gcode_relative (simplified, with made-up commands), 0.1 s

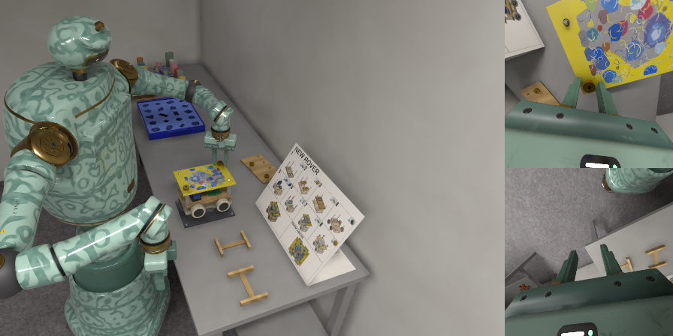R 373 -368 222, 1 0 -100, -26 97 0, 42. L 419 207 177, 0 0 -100, -100 1 0, 30. Base. Camera 619 -929 1008, -5 80 -59, 99 11 6

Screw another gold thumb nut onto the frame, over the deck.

T2 G91 G1 X-0.9 Y0.1 Z-0.5 A0.0 B0.0 C1.3 S30.4
